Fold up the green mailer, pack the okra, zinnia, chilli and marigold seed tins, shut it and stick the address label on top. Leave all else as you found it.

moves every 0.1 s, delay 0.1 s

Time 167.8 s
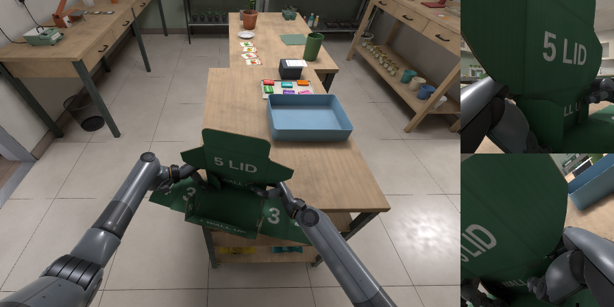C549 R521652347406526522523500597005t518539621i525559623m506561623r486562621e584621229 L490656359581557485449555434057t511491620i527417625m506417625r484417621e426616270 E500549

R501502505500497500500t502518492i499489496m500495498 L499500501500499500500t493508499
R501502507499496500500t502520492i499488496m500494498 L499503501499499501500
R501502508499496500500t502521491i499487495 L500504501498499501500t497506499
R501502507500496499500i499486495m500493498 L500504501498499501500t498505499
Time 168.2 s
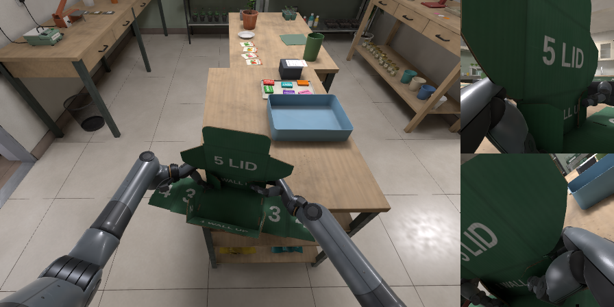C549 R521652349405525518518500598004t518539621i525559624m506560624r486561620e586620234 L489655359581557484449553432060t507494620i527417625m506417625r484417621e425616269 E500549

R501502507500496499500t502522490m500493497 L499505500498499501500t500505500
R500502507499497500500t503523489i499485494 L499505500497499501500t501506500
R500502507499497500500 L500505500497499500500t502506500
R500503506500496500500t503525488i499484493m500493497 L500505500497500500500t504505500
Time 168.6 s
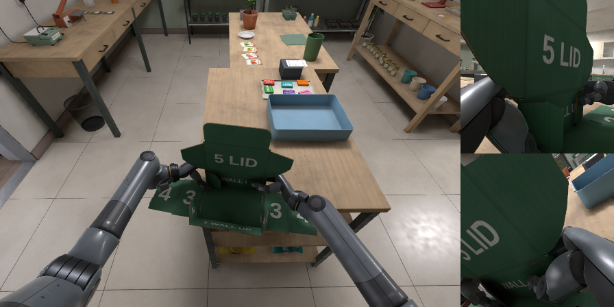C549 R521652351404525513514500599003t518540621i525559624m506560624r486560620e587620237 L489655359581557483450550430061t509494620i527417625m506417625r484417621e425616270 E500549

R500502507500496499500 L500505499497500500500t505505501
R500502508500496499500 L500505500497499500500t505504501
R500502508500496500500 L500504500498499500500
R500502509500494500500i499482492r500500501 Lt502502500
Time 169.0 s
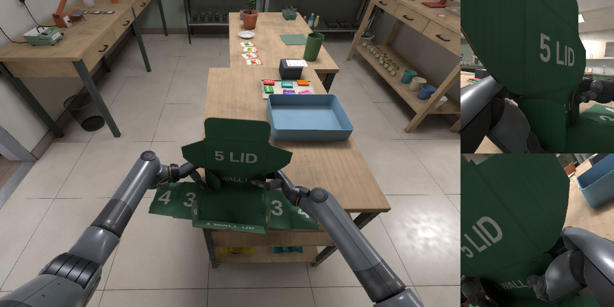C549 R521652354404526508508500600003t519540621i525561624m506559624r486558620e587620241 L489656359581556480450547427063t516496621i527417625m506417625r484417621e425616270 E500549

R500502510500493499500 Lt501501500
R500502511500493499500t501523488r500498500
R500502511500493500500 Lt499500500
R500502511500492500500r500496499 Lt499499500
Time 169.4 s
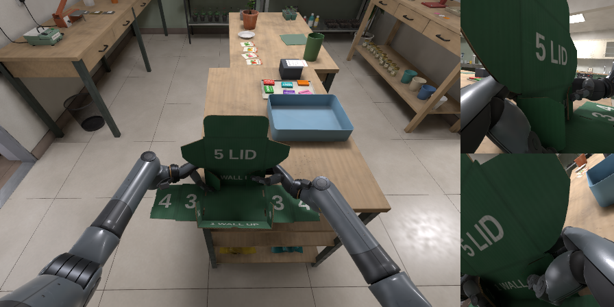C549 R521653358403525497497501600003t519541621i525561624m506559624r486557620e586619250 L489657359581556480450547427062t518496621i527417625m506417625r484417621e425616270 E500549

R500502511500493500500 Lt499499500
R500501508501495499500 Lt499498501
R500501503501498499500 Lt499498501
Lt498497501
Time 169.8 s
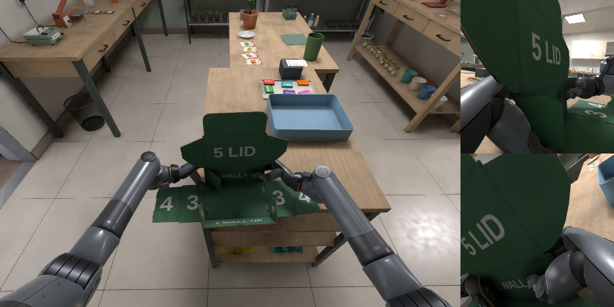C549 R522653360404526491490500600003t519541621i525561624m506559624r487556620e585618256 L489657359581556480450547427060t518494622i527417625m506417625r484417621e425616270 E500549

R500501500500500500500 Lt498497500
Lt498496500
hold
Rt500523489i498481492m500493496 Lt499496500
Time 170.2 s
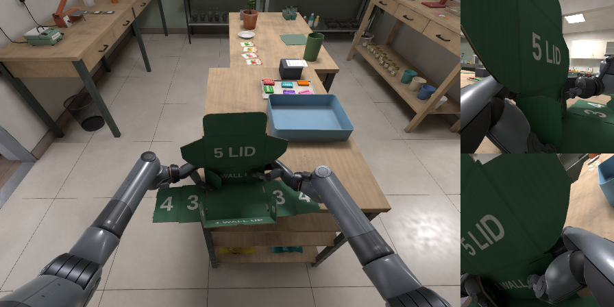C549 R522653361404526491490500600003t519541621i525561624m506559624r487556620e585618256 L489657359581556480450547427057t517491622i527417625m506417625r484417621e425616270 E500549

L500500498500499500500
L499499495500497500500t499496500
L498499492500496500500
L499499492500496500500t500498501
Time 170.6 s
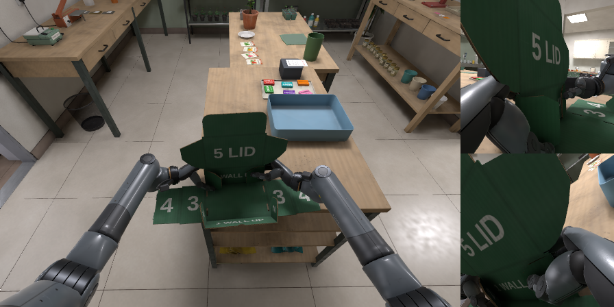C549 R521653360404526491490500600003t519540621i525561624m506559623r487556620e585618256 L489657358581556482452547426055t516488622i527417625m506417625r484417621e425617267 E500549

R500502499t499520491i499483493m500494497 L500501495500497500500
R500502498500499500500t498517493i499485495m500495498r500498500 L500505498t501499501
R499503497500498500500t499508497i500493498m500498499r500499500 L500509499
R499503497t501500500i500500499m500499500r500499500 L500511499
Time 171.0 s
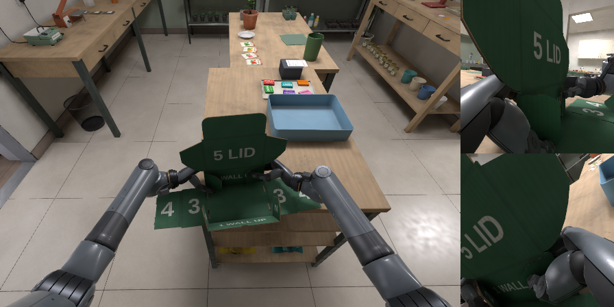C549 R521653360404526489489500599004t518540621i525561624m506560624r486558621e585618256 L488658356582556485454547424052t519485623i527417625m506417625r484417621e424618263 E500549

R498503496500498500500t500499500i500501500m500501500r500500499 L501513499t498502500
R498504496t500498500i500501500r500501499 L502515499t496505501
R498503497499498500500i500501500m500501499 L503514500t493508501
R498502499499499500500 Lt491511501
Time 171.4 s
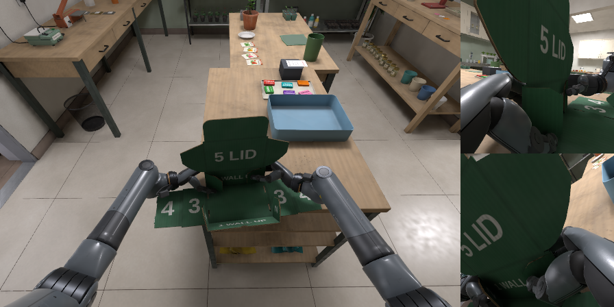C549 R521653359404526487487500599008t519538621i525564625m506562624r486559620e585618257 L488660356582555484454546424046t526479623i527417625m506417625r484417621e425618265 E500549

Lt490514501
Lt488516500
R500501501 L504510499t486517500
Ri500499500m500499500 Lt485518500
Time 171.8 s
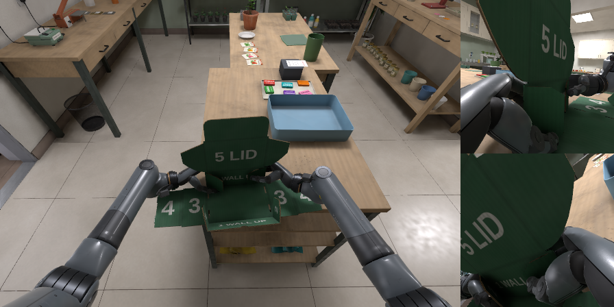C549 R521653359404526487487500599009t519538621i525564624m506562623r486560620e585618257 L488660357582555484454546424048t526481623i527417625m506417625r484417621e425618265 E500549

Rt499497501i500501500m500502501r500501500 L503511498t483519499
Rt499506498i499493498m500498500r500499500 L503511498t482520499
Rt501518493i499487496m500495498r500498499 L502510498t481520498
R500501502t503526488i499482494m500492497r500496499 L502510498t479520498
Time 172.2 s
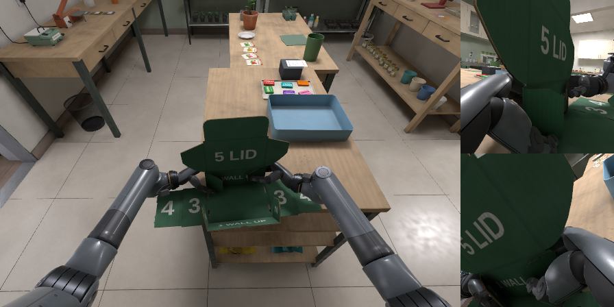C549 R521653359404526487487500599008t518538621i525563624m506562624r486560621e585618257 L488659357582555484454546424050t524483623i527417625m506417625r484417621e425618266 E500549

Ri499485494m500493497r500496499 L501510499t478520497
R501501503500501500500i499484494m500492497 L501510502501501501500t478519497
R501501504500503500500i499483494r500496499 L501511505501503501500t479519496
R502501506500504500500t503523490m500492497 L500512508502504501500
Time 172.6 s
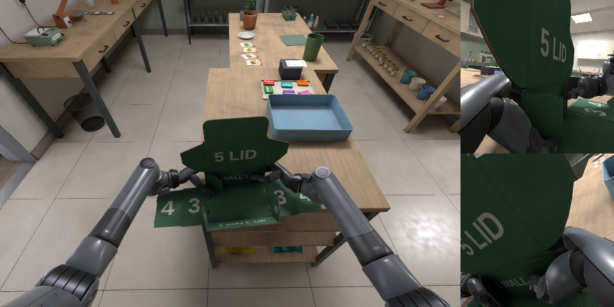C549 R521653359404526489488500599004t518541621i525562624m506561623r486559620e584619257 L489658358582555482453545425055t521488623i527417625m506417625r484417621e425617268 E500549

R502501507499505500500m500492497r500496499 L500513510502504501500
R503501507499505500500 L499513512502504501500t479513496
R502501507500505500500t504523489i499482493m500491496r500495498 L499513512503505501500t479512496
R502501507500505500500 L498513512503505501500t479510496
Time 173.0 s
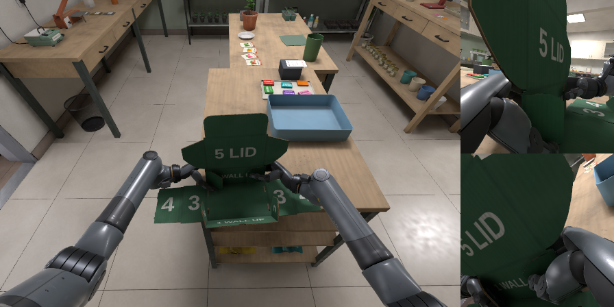C549 R521653361404526496495500600004t518541621i525562624m506561624r486559621e584619255 L490658362580554476448545428057t522491622i527417625m506417625r484417621e428614276 E500549

R502501506500504500500e503500498 L498513511503504501500t479509496
R501501505500503500500 L499512508503503501500t480508496
Lt479510497
Lt479510497
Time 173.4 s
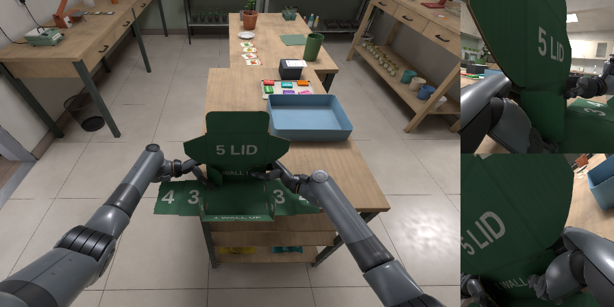C549 R522653362403526500500500600004t518541621i525563624m506561624r486558620e585619254 L490659364579555473445545430056t522489621i527417625m506417625r484417621e431610283 E500549

hold
hold
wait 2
Re491504497
Re479509494
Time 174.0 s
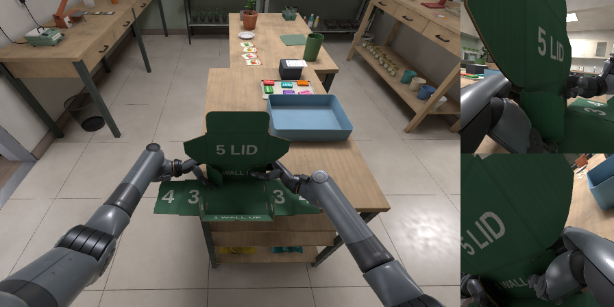C549 R522653362403526500500500600004t518541621i525562624m506561624r486558620e585619254 L490659364579555473445545430056t521489621i527417625m506417625r484417621e430610283 E500549

Re473511493
Re471510494
Re470509496
Re476506498
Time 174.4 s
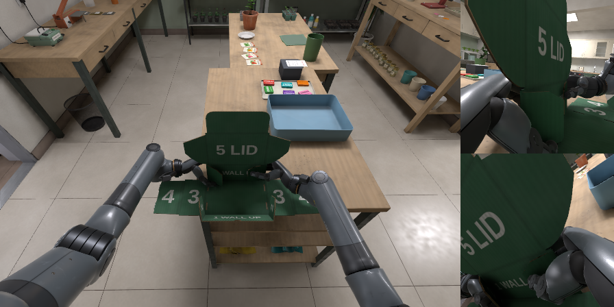C549 R522653362403526500500500600004t518541621i525562624m506561624r486558620e574623252 L490659364579555473445545430056t521489621i527417625m506417625r484417621e430610283 E500549

hold
hold
hold
hold
R500501503499498500500t502513495i499489497m500495498r500498499 L497511499
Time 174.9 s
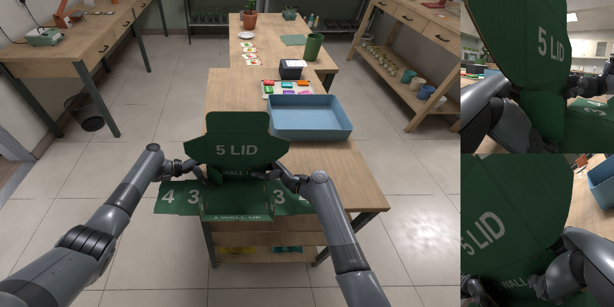C549 R522653362403526500500500600004t518541621i525562624m506561624r486558620e568624251 L490659364579555473445545430056t521489621i527417625m506417625r484417621e430610283 E500549

R502500503499497500500t500501500i500499500m500499500r500499500e509497507 L497511498
R503500503500496500500t500499500i500501500m500501500r500501500 L497511497
R505500503500496500500t500501500i500500499m500500499r500501500 L498511496
R510499501t500501499i500500499m500501499
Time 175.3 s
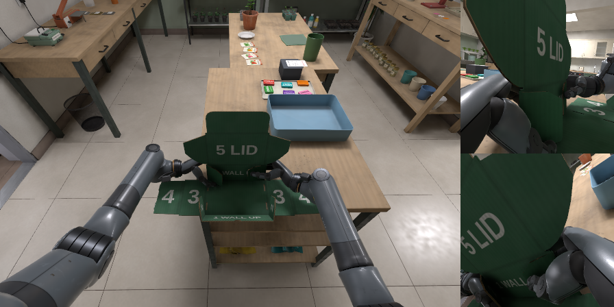C549 R522653362403525495495500600007t518539622i525564625m506562624r486559621e571623254 L490658363579555473445545430054t519488621i527417625m506417625r484417621e430611281 E500549

R515500499i500499500
R517500497t500494500i500504500m500505500r499506500
R520499497500500499500t500491500
R526497496499504494500t500483501i501509499m500510500r499507499
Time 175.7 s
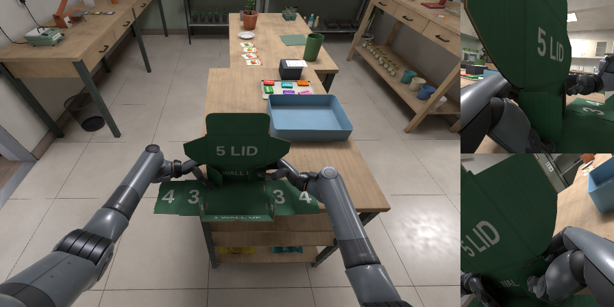C549 R528652362404526494494500600010t518538622i525566625m506564624r486562621e573623254 L490658363579555473445545430053t518487621i527417625m506417625r484417621e430611281 E500549

R531496494499509490500t499490501i500504499m500506500r499506500
R533495491499512488500t499489501i501509499m500510500r499510500
R530494489500511486500t499495501i500505500m500504500r499506501
R521493484500505478500t500491501i501508501m500507501r499509500 Lt489512501i500501500m500501500r500502500
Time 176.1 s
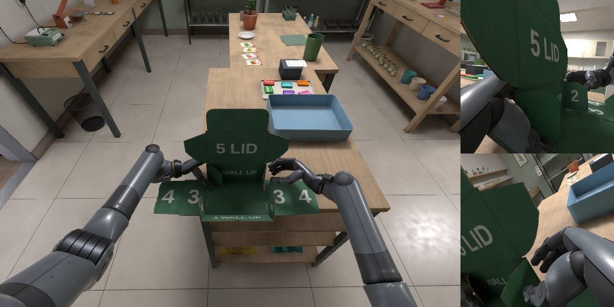C549 R542650358409540506507500600036t517523623i526576624m506575624r485572621e580623241 L490658363579555473445545430053t518487621i527417625m506417625r484417621e430611281 E500549

R513493479499498470500t500495501i500502501m500502501r500504500 Lt497497502i499507499m500504499r501506500
R507494476498495466500t500491500i501506500m500506500r499508500 L498512499t499486502i499513499m500507499
R505495475498495466500t500497500i500501500m500501500r500502500 Lt498483500i499514499m500507499
R505494473498495465500t500493500i501505500m500506500r499507500e508495486 Lt495491500i499511499m500506500
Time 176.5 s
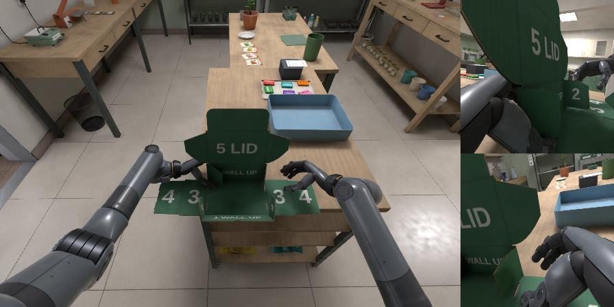C549 R548648349430571505506498600047t517516624i527581625m506579625r485578621e587620233 L489659363579556473444545430043t522480622i526421624m506420624r485421621e430611281 E500549

R505495472498495465500t500497500i500501500m500501500r500502500 Li499509499m500508500r501506500
R504496471498495465500t500492500i501506500m500507500r499507500 Lt495504500m500508500r501512500
R504497472498495465500t500497500i500501500m500502500r500502500 Lt495505501r501512500
R505501473498495465500t500493500i501506500m500507500r499507500 Li500505500r501510500
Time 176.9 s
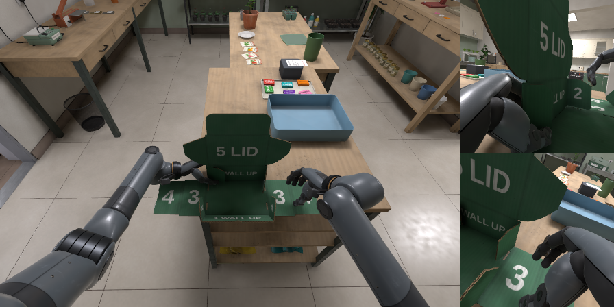C549 R552646336474597500499499600057t517510624i527585625m506584625r484584621e590618227 L489660363579556474445546431024t521470622i526429624m506430624r485427621e430611280 E500549

R507506474499496468500t500498500i500502500m500502500r500502500 Lt496505501i500503500r501506499
R511514475505500481500t500493500i501507500m500507500r499507500 Lt496506501i500502500m500500501
R515520476511504495500t500497500i500503500m500502500r500502500 Li500501500
R517525478515505502500t500492500i501507500m500507500r499507500 Lt495506501r500505499
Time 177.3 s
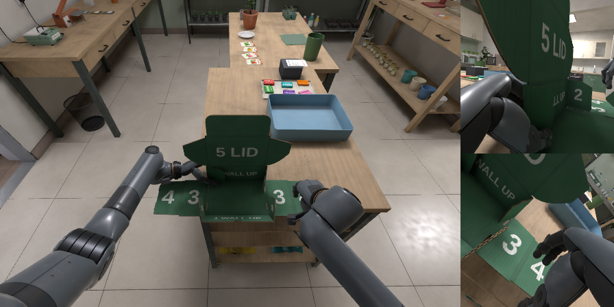C549 R557649323516599505496496600071t517503624i528591625m506591625r483591621e594613216 L489660363579555474445547431024t521472622i525431625m506432624r485431622e430611280 E500549

R518529479516505503500t500497500i500502500m500503500r500503500 Lt495507501
R518531480516505504500t500492500i501507500m500508500r499508500 Lt496507501i500501500
R518531481516505504500t500497500i500503500m500504500r500504500
R516528483515504503500t500492499i500505501m500508500r499508500 Lt496507501
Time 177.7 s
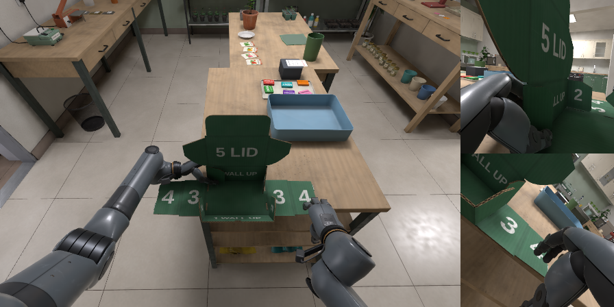C549 R564659316512596524504476597081t516498624i528596625m506595625r483595621e587608198 L489660363579556475445547431024t520473622i525431625m506432625r486432622e430611281 E500549

R515525486514504502500i500504500m500506500r499506500e430501473
R510521488510503502500i500504500e434503486
R503514492i500503499e470501495
Re506499499 Lt496508501
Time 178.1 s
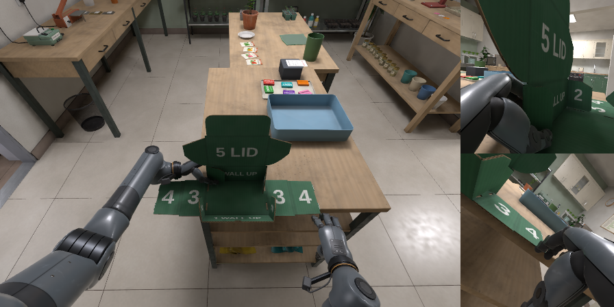C549 R570669311510590542510457590096t516491623i529603625m506603625r482604621e562608186 L489660363579555475445547431024t520473622i525431625m506432625r486432622e430611281 E500549

Re526497501
Re534496503
Re538494505
Re540493507
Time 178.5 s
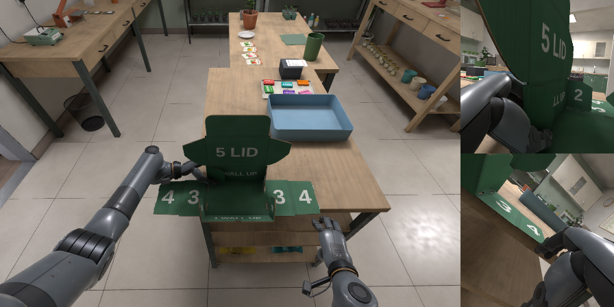C549 R570670310510590542510457590095t516490623i528600625m506604625r482604621e569606186 L489660363579556475445547431025t521473622i525431625m506432625r486432622e430611280 E500549

Re540492510
R500500501e540490513
R503504499502501501500t501497499i501506498m500503500r500503500e534490513
R509515492507503502500e524492509
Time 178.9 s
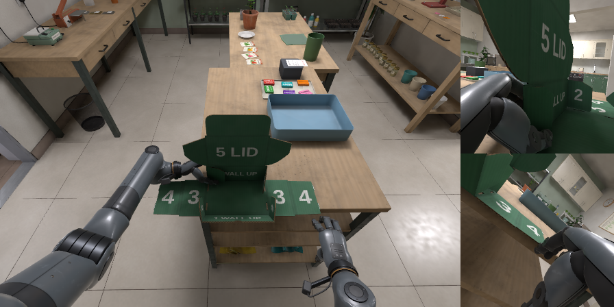C549 R570670310510590542510457590095t516490623i528600625m506604625r482604621e586603190 L489660363579556475445547431025t521473622i525431625m506432625r486432622e430611280 E500549

R511521489511503502500
R507515492508502502500
R503506498
R500501500
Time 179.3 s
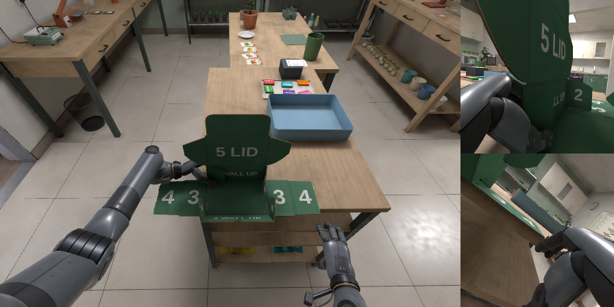C549 R573676307510584553515446583096t517487622i529603624m506607625r482607621e595600194 L489660363579556475445547431025t521473622i525432625m506432625r486433622e430611280 E500549

hold
hold
hold
R500500500
R499499499
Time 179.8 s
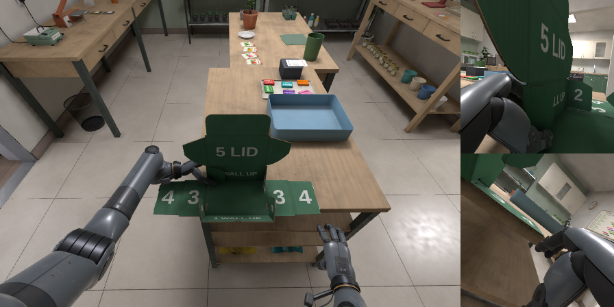C549 R573676306510585552515447583096t517487622i529604624m506607625r482607621e595600194 L489660363579555475445547431025t521473622i525432625m506432625r486433622e430611280 E500549

hold
hold
hold
hold
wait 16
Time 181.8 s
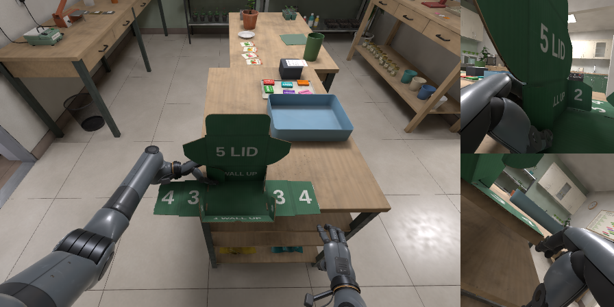C549 R573676306510585552515447583096t517487622i529604624m506607625r482607621e595600194 L489660363579555475445547431025t521474622i525432625m506432625r486433622e430611280 E500549

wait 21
R495478510498502500500t500503501i500499500m500497499r500497500 L499503498t496506501
R490455520496505500500t500506502m500499500r500499500e465509482 L499500498t498502501r500501500
R487444524495506500500i500496501m500496500r500495500e469511490 L499497498t501500500i500499500r500499500
R485443525495506499500t500506501i500502499m500499500r501493500e489513508 L499495499t501499500i500499500
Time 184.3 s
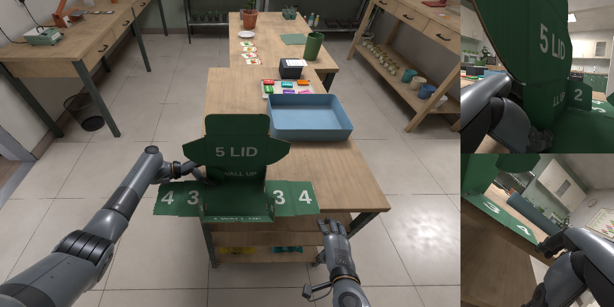C549 R571667310511586549518449584096t517489623i529601625m506605625r482605621e587602189 L489659362579556474445547431026t520474623i525432625m506432625r486434622e429611279 E500549

R481452525494505499500t500514502i500498500m500496500 L501494501500499500500t501500499m500499500r500498500
R477467524495504500500t499502500i500502499m500498500r500499500 L502496501t500499500i500501500m500499500
R473473524496503500500t499502500i500501499m500495500r500496500 L502497500500498500500t499502500i500499500m500497500r500498500
R471476524497503499500t500499499i500502498m500495500r500495500 L501497500500498500500i500498500m500498500
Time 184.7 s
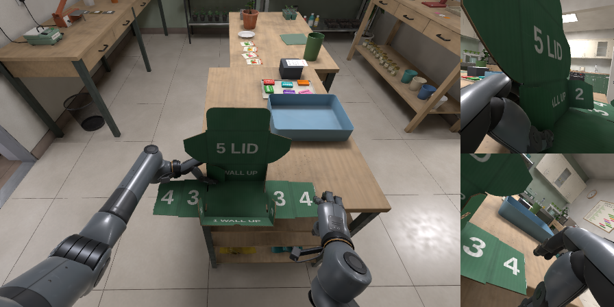C549 R563647320514590542525456586081t517500625i528595627m506602625r483599621e584609196 L489657362579556475445546430027t522474622i526430625m506432625r486432622e428612277 E500549

R470477524497503499500i500498498r500496500 L500498500500497500500t498508500i501491500m500492500r499492500
R470477524497503500500t500502499i500496498m500495500r500495500 L500498500t496505501i501494500m500496500r500496500
R470479523497503500500t500503500i500499499m500495500r500495500e475520543 L501498500500498500500t496511500i501492499m500494500r499492499
R468483521497503500500t500504500i500497500m500495500e474516542 L502498501500497500500t495516500i501492500m500491500r499490499
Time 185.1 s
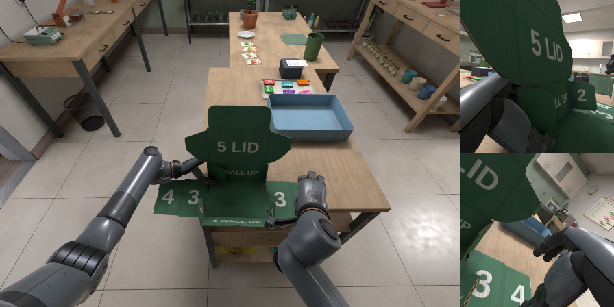C549 R549635332517592536529460587077t517500624i528592625m506595625r483593621e573622217 L490656362580556478448546428040t520481623i526423625m506425625r485426622e428614275 E500549

R465490518498502500500t500504500i500497500m500495500r500497500e482511541 L501499500t496517499i501494500m500492500
R462497515t500505500i500497500m500499500r500497500e490507538 Lt496514499
R459503512t500499500i500501500r500499500e496503538 L500500500501500500500
R457507511t500502500i500499500m500499500r500498500e496501537 Lt497504500
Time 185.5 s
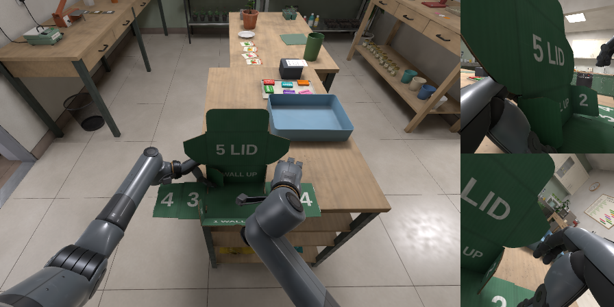C549 R536632338518593533531462587069t517504624i527589625m506591625r484589621e568625230 L490656362581556480450546427062t517496623i527417625m506418625r484417621e427614273 E500549

R458510509t500509500i500495500m500496500e497499537 Lt497501500
R460511508t500502500i500498500m500497500e497497537 L500502500t498500500
R471512506t500507500i500497500m500497500e501496530 L501505500t498498500
R484514504t500497500i500501500e502497517 L501508500t498498500
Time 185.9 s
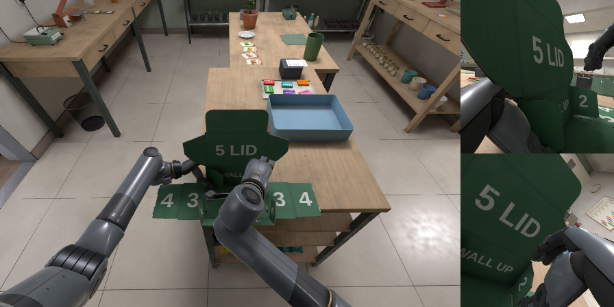C549 R518636342518592534531462587061t517510624i527586625m506589625r484588621e566625247 L490656362581556480450546427064t517497623i527417625m506417625r484416621e428614274 E500549

R494515502e502499505 L501511499t497497501
R497516501 L501514499t495498501
R498516500 L502516499
R498516501 L503518499t491503500
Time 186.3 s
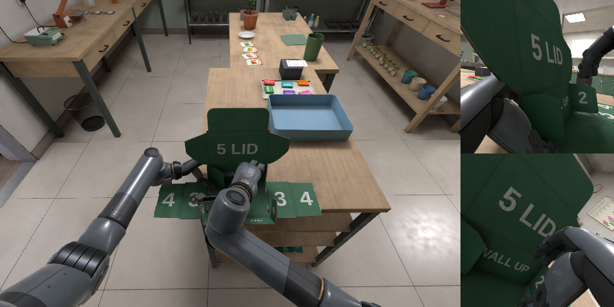C549 R514642344518592534531462587063t517507624i527587625m506587625r484588621e566625251 L490658363581556479450546427056t522490624i527417625m506417625r484416621e429614276 E500549

R499512502 L503517499t488506499
Lt487509499
Lt482511499
R502501502 L505512499t480513499
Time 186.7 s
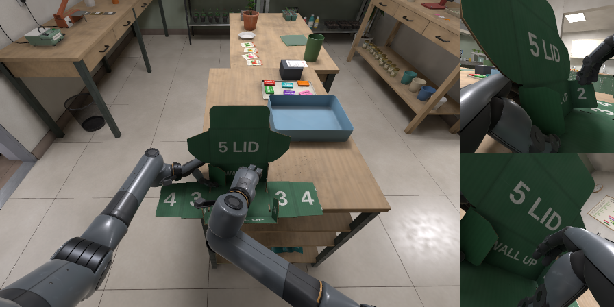C549 R513647344518592534531462587064t517507624i527587625m506587625r484588621e567625251 L490660364581555479449546427050t527484623i527417625m506417625r484416621e430613278 E500549

Lt478514499
Lt477515498
Lt479516498
R500502504 Lt477517497
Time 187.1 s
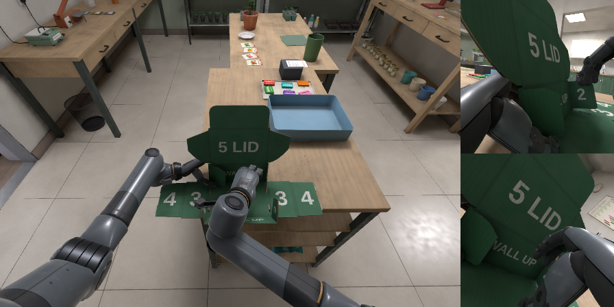C549 R513646344518592534531462587064t517507624i527587625m506587625r484588621e567625251 L490659364581555478449545427052t525485623i527417625m506417625r484416621e430613278 E500549

R501502505 L503515499t477517497
R501502505 Lt477518497
Lt477518497
Lt477518497
